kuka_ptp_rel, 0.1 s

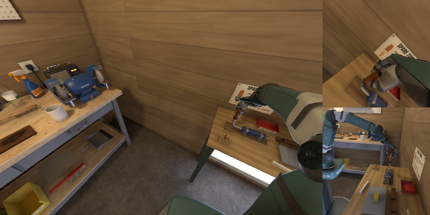R joints 6 11 98 34 0, 623 -41 140, -1 0 -100, 100 -10 -1, 17, tips 15 31 124, 26 64 125, 5 63 125. Torso joints 473. Base. Camera 19 206 583, 69 29 -66, 39 -92 0

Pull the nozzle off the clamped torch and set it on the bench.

PTP_REL {A1 0.00, A2 0.11, A3 -1.10, A4 1.06, A5 0.00}
GRIP(1.1)
